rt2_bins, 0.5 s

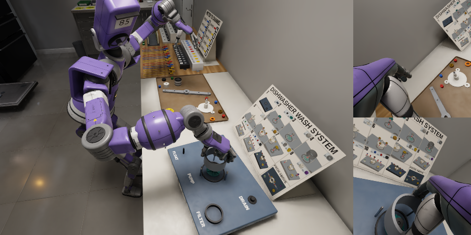R 578 -385 145, 0 0 -100, 99 -12 0, 83, tips 15 -3 125, 23 96 127, 6 94 126, -10 43 55. L 419 238 333, 0 0 -100, -100 0 0, 96, tips 15 12 123, 21 -106 124, 4 -106 125, -13 -107 122. Base. Camera 470 -828 730, -7 74 -66, 100 9 -1

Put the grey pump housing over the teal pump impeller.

0 128 126 111 128 129 127 73 128 128 128 128 128 128 128 128 128 128 128 128 128 128 128 128 128 128 0 128 128 128 128 128 128 128 128 128 128 128 128 128 128 128
